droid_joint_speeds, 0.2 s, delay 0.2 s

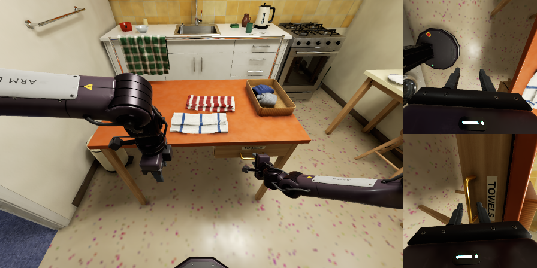R joints 68 53 -121 92 15 -38 9, 600 -272 746, 82 0 -57, 57 0 82, 32. L joints 123 36 -116 122 -71 19 84, 397 126 971, 0 0 -100, 100 0 0, 45. Torso joints 699. Base. Head 0 46. Camera 136 -1 1411, 69 0 -72, 0 -100 0

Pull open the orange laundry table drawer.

[-0.06, -0.13, 0.05, -0.22, -0.04, 0.08, 0.06, 0.70, 0.00, 0.00, 0.00, -0.01, 0.00, 0.00, 0.00, 0.59, 0.000, 0.000, 0.000, 0.00, 0.00, 0.00]
